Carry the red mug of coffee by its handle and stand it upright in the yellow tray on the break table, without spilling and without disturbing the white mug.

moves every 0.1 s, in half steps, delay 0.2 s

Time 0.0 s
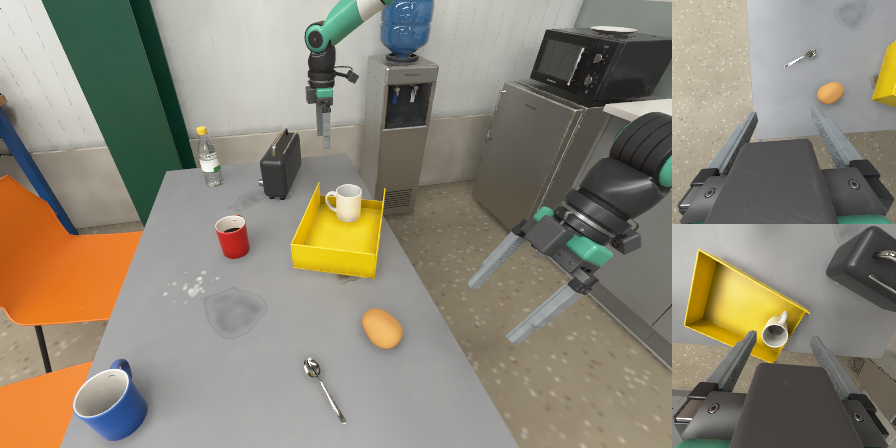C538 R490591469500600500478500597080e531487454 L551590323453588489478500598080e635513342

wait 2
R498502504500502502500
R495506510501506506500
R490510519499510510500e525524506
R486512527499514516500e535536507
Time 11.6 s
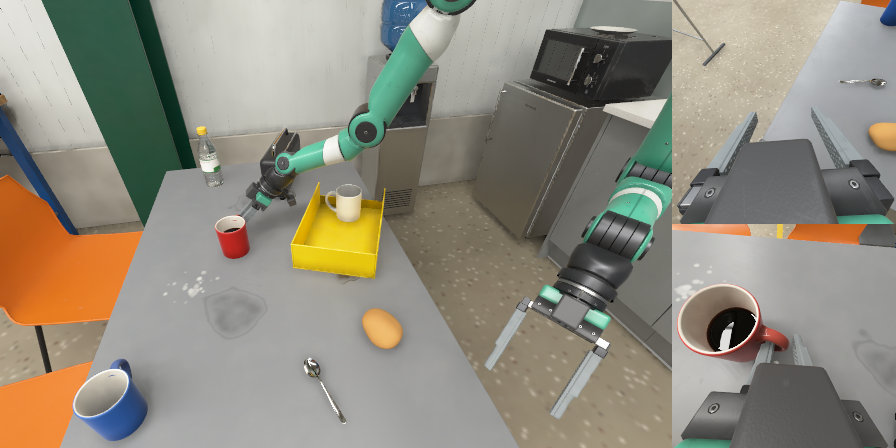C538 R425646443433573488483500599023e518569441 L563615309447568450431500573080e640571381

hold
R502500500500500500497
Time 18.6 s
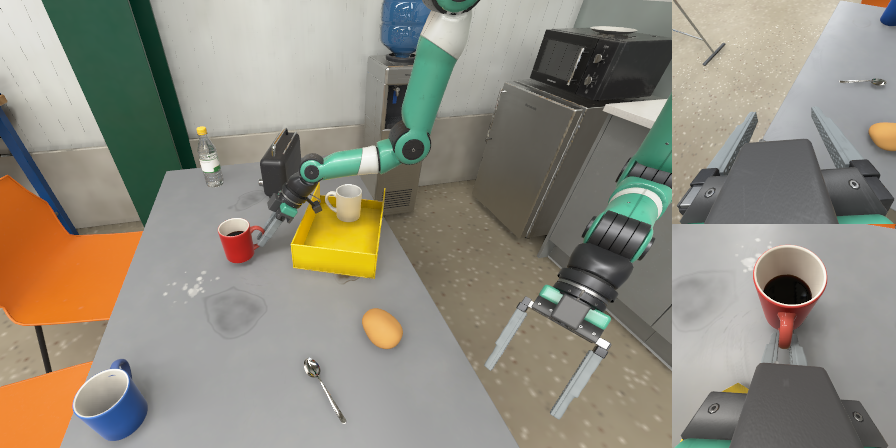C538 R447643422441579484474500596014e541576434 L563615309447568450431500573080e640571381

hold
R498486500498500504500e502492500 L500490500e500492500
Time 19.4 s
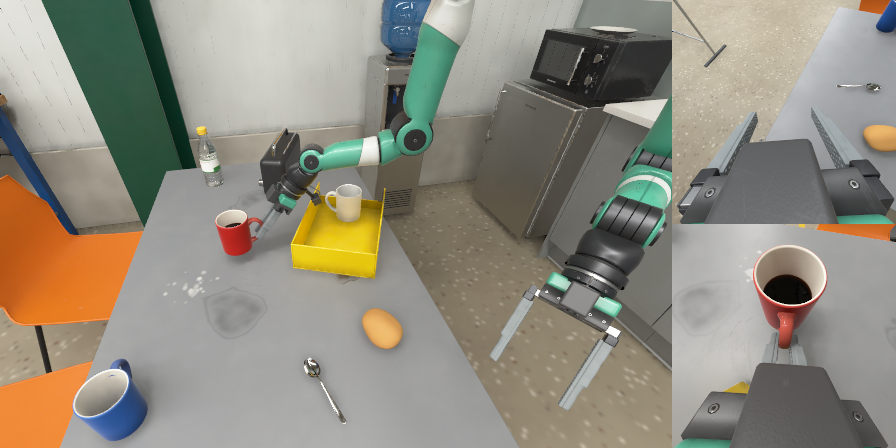C538 R447633422441579484474500596014e542568434 L563606309447568450431500573080e640563381

R498446500e500448500 L500448500e500448500
R500454500e498448500 L500458500e500448500
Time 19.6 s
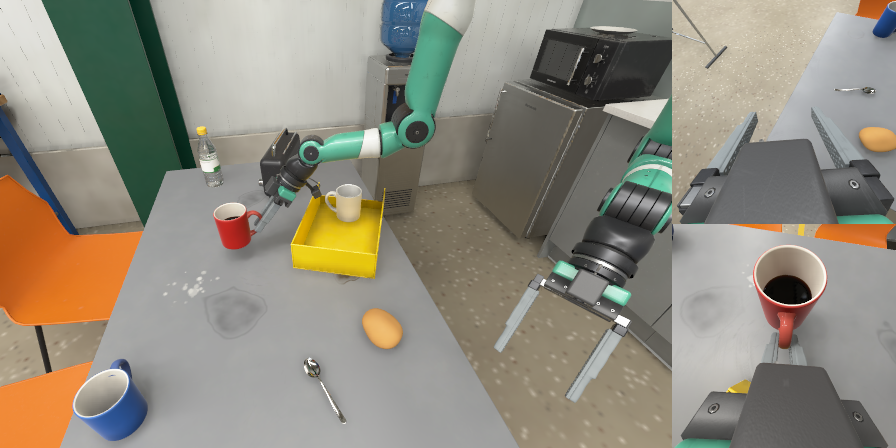C538 R447628422441579484474500596014e542564434 L563601309447568450431500573080e640558381

R500470500e498458500 L500472500e500458500
hold
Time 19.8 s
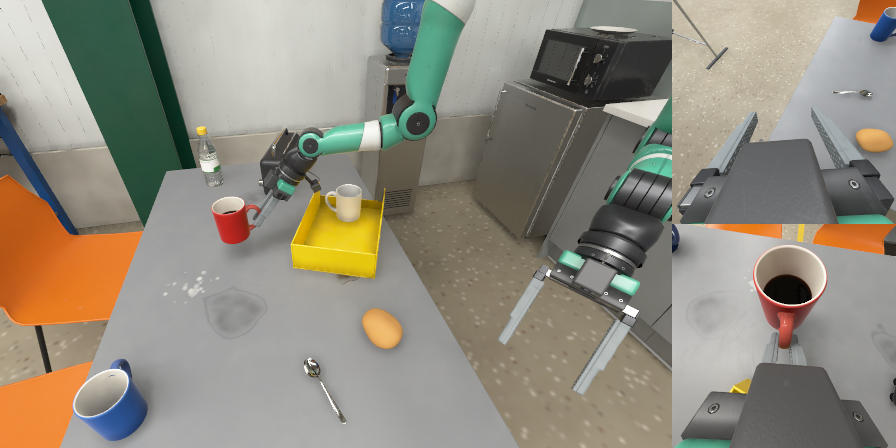C538 R447624422441579484474500596014e542559434 L563597308447568450431500573080e640554381

hold
hold
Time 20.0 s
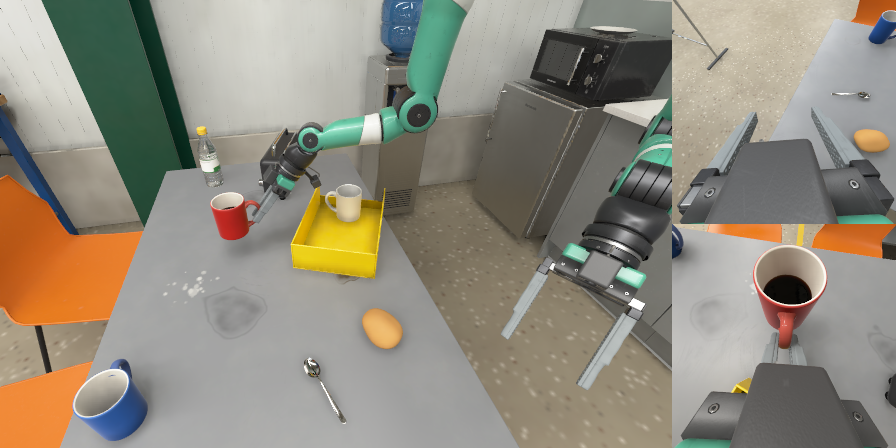C538 R447623422441579484474500596014e541556434 L563595308447568450431500573080e640551381

hold
hold
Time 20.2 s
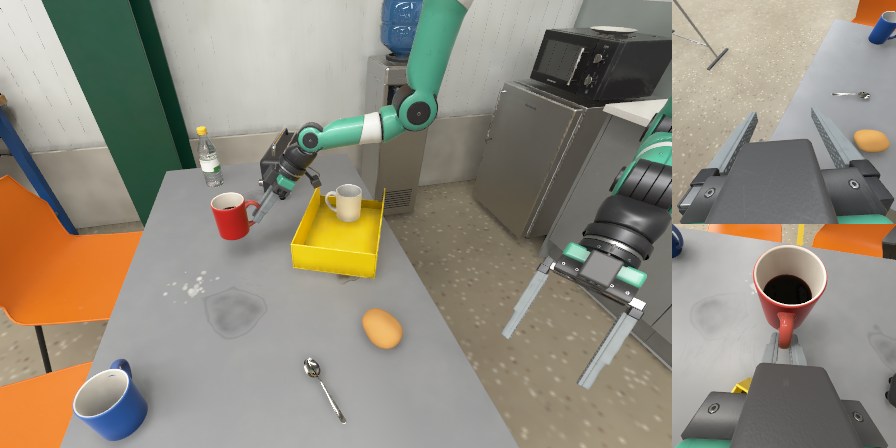C538 R447623422441579484474500596014e541556434 L563595308447568450431500573080e640551381

hold
L498500500 B495502496
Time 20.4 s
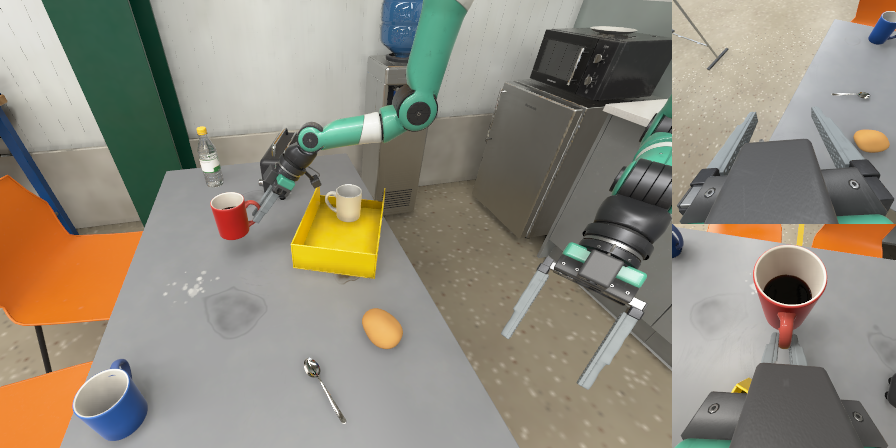C538 R447623422441579484474500596014e541556434 L563595308447568450431500573080e640551381

B484508488
B469515478
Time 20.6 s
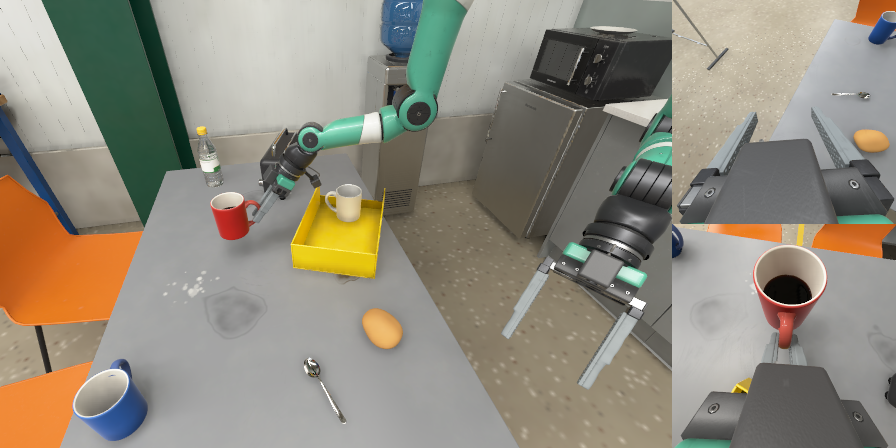C538 R447623422441579484474500597014e542556434 L563595309447568450432500573080e641551381

R506498501 B456521469
B449525463
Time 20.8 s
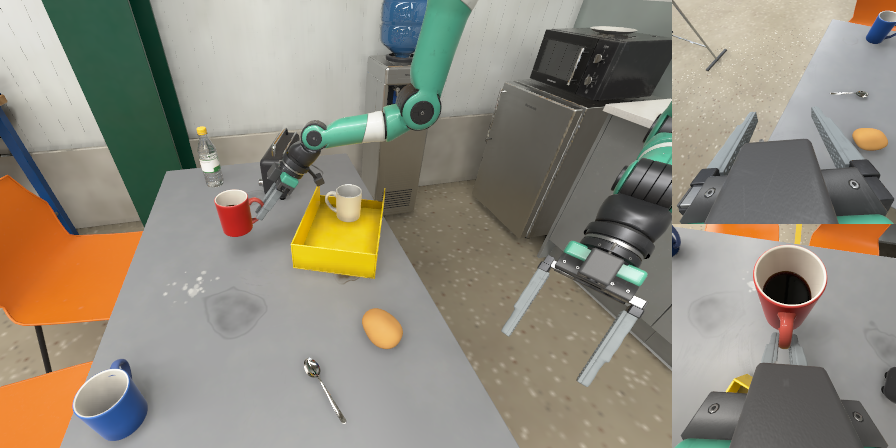C538 R453623427440579486476500597014e549556437 L566595311445568451434500575080e646551381

B447527461
B449526463
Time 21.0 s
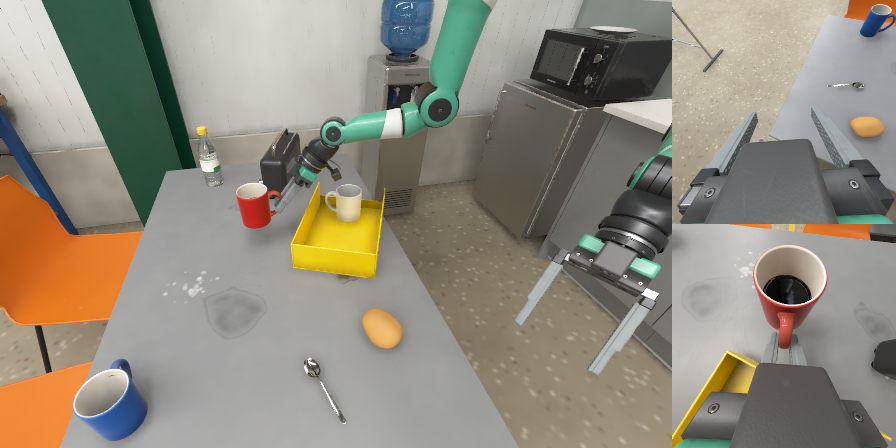C538 R466623438439579489482500598014e562556442 L573595316443568454438500578080e656551382

B457521469
B469515478
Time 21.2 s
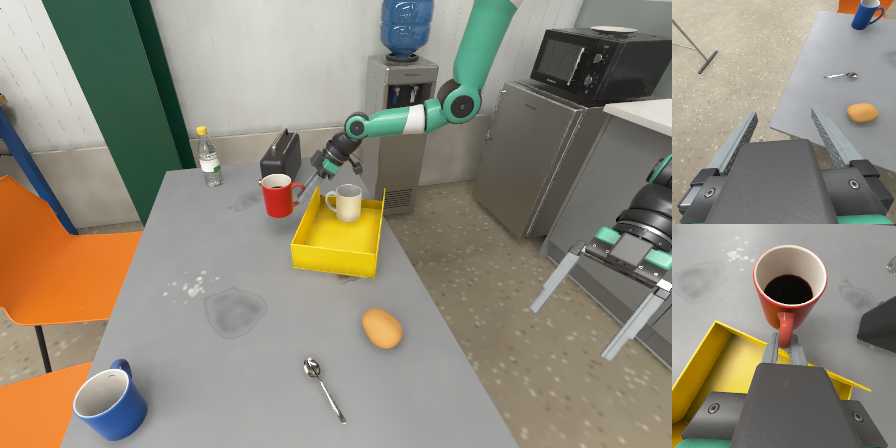C538 R480623448439579492487500599014e576556447 L580595320441568457442500581080e666551381

B484508489
hold
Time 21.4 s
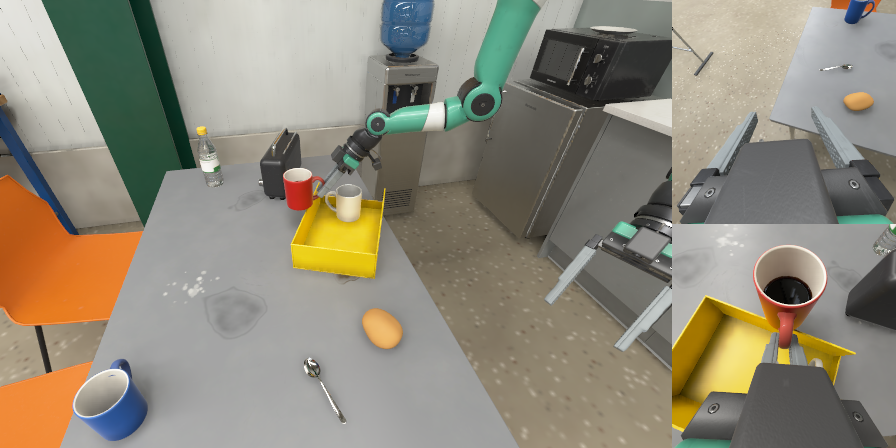C538 R491623454439579494490500600014e585556450 L585595323439568459445500583080e673551381

R494496499
hold
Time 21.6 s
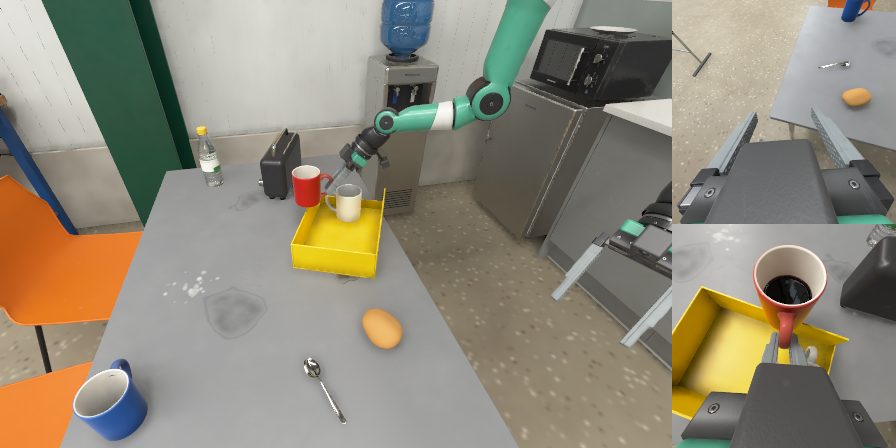C538 R492623455439579495491500600014e587556450 L586595323439568460445500584080e675551381

hold
hold
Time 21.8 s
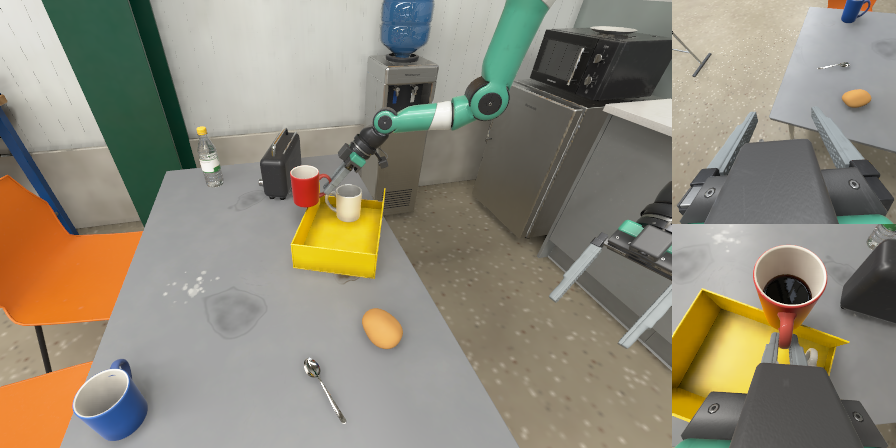C538 R491623455439579495491500600014e587556450 L585595323439568460445500584080e674551381

hold
R507496487500498502500
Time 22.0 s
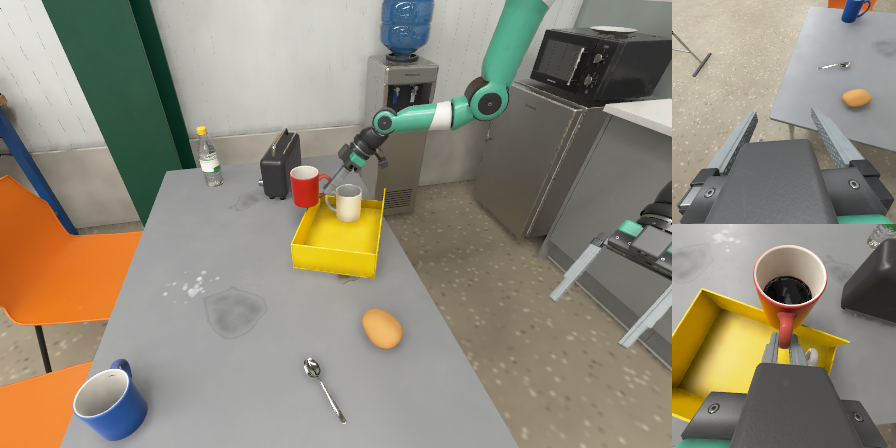C538 R491623454439579495491500600014e586556450 L586595323439568460445500584080e674551381

R516496475500494502500
R528496457500486502500
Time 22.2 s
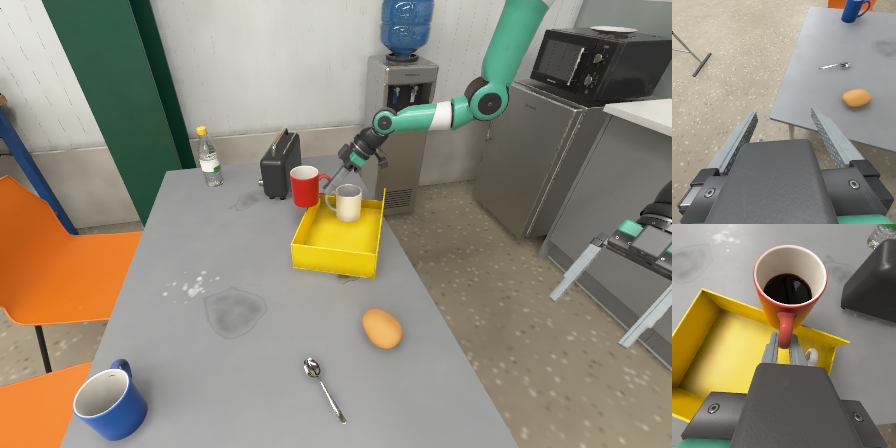C538 R491623454439579495491500600014e587556450 L586595323439568460445500584080e674551381

R535496447498478502500
R541496438498470502500
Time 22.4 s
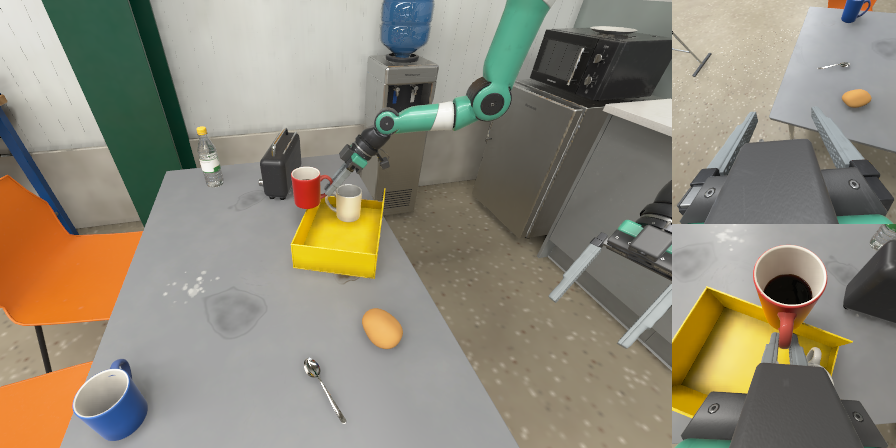C538 R494623451439579493488499599014e589556449 L586595323439568460445500584080e675551381

R544500434498466502500
R546520428500466502500
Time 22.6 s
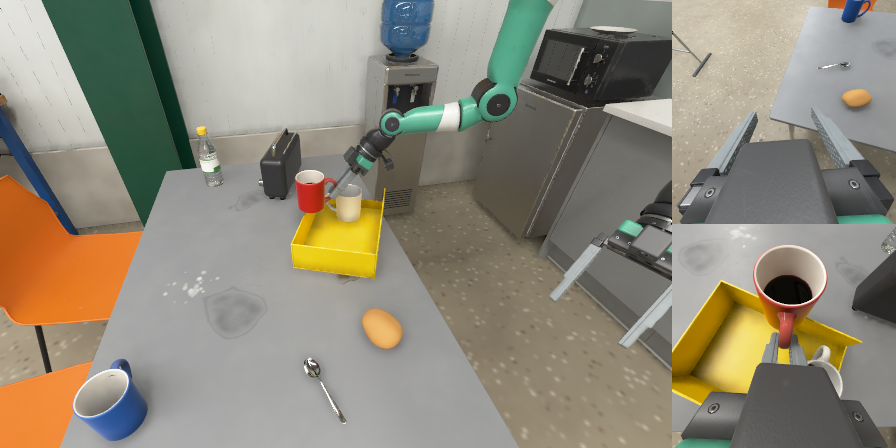C538 R497622446440579487479500598014e592556449 L586595323439568460445500584080e675551381

R546542428500470502500
R537564441
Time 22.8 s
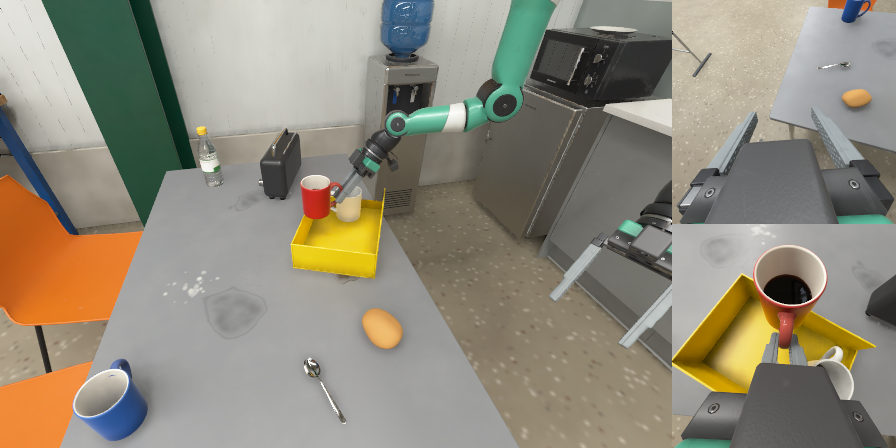C538 R501623440441579481469500595014e595557448 L586595323439568460445500584080e675551381

R527574459
R512572479498498502500
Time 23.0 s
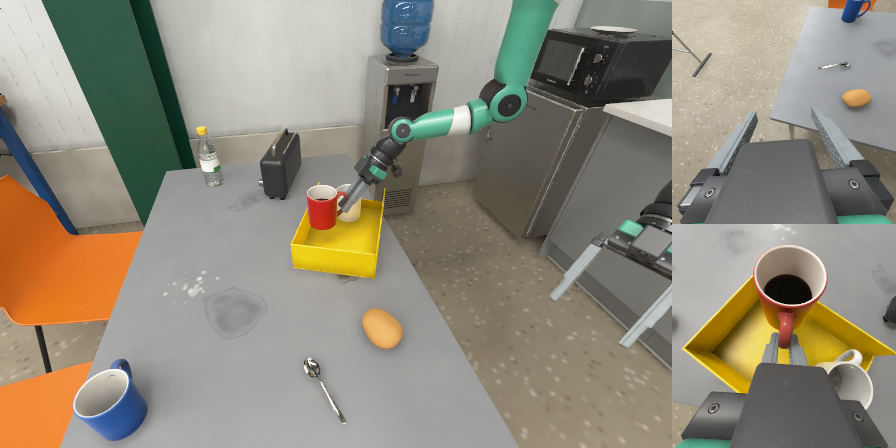C538 R505629434443579477462499592014e596557448 L586595323439568460445500584080e675551381

R505562492
R500548498
